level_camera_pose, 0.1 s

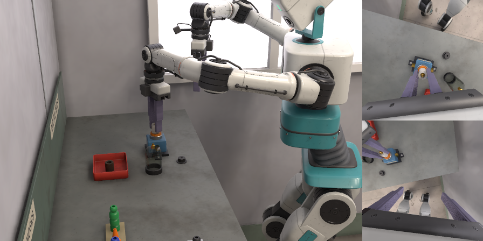R 65 549 1644, 0 100 0, 20 0 98, 128. L -93 652 1473, 0 100 0, 54 0 -84, 27. Camera 748, 0 39 92, 100 1 0
R516637661500600500520500598128 L477663618500600500554500416027

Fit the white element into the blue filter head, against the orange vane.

L477663618500600500554500416050
